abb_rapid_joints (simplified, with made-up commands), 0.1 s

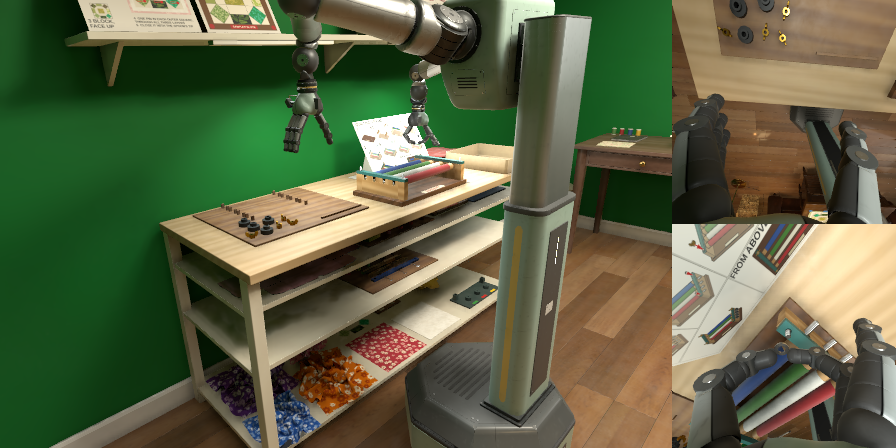R joints 91 39 -117 55 -68 16 -117, 635 -418 154, 0 2 -100, -70 -72 -2, 10, tips 0 -16 129, 23 82 143, 0 11 130, -23 92 138. L joints 131 66 -133 122 -78 11 -129, 427 369 293, 0 0 -100, 0 -100 0, 126, tips 0 76 145, 23 -74 147, 0 -74 147, -23 -74 147. Torso joints 850. Base. Camera -597 1185 503, 71 -62 -34, -67 -74 -5
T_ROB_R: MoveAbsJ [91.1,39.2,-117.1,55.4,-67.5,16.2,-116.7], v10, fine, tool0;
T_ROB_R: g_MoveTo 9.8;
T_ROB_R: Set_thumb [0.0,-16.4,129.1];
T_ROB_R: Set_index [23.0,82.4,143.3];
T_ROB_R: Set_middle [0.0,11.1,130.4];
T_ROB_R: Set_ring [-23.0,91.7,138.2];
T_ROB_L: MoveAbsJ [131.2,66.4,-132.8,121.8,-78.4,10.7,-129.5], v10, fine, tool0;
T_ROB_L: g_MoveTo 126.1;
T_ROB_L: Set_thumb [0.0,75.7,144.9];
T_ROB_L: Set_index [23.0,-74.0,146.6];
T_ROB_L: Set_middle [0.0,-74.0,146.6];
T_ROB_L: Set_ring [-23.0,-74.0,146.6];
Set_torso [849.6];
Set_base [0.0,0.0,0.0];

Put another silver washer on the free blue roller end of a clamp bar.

T_ROB_R: MoveAbsJ [91.0,39.4,-117.0,55.9,-67.3,15.9,-116.5], v20, fine, tool0;
T_ROB_R: g_MoveTo 0.0;
T_ROB_R: Set_thumb [0.0,-13.3,127.3];
T_ROB_R: Set_index [23.0,82.1,143.4];
T_ROB_R: Set_middle [0.0,6.4,128.0];
T_ROB_R: Set_ring [-23.0,92.0,138.2];
Set_base [-0.1,0.1,0.0];
